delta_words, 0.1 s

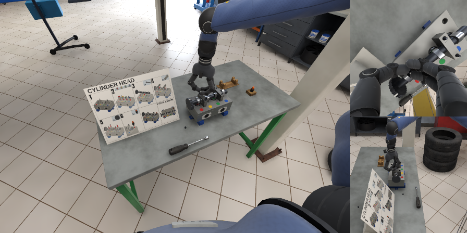R 138 566 669, 0 100 0, 92 0 -40, 0, tips 0 -10 158, 15 4 158, -15 15 160. Base. Head -12 49. Camera 1541, 0 76 65, 100 0 0

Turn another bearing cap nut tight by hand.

R right 3 down 1 near 2 cw 25 open 1t500512492i500493496m500488494 B500500500
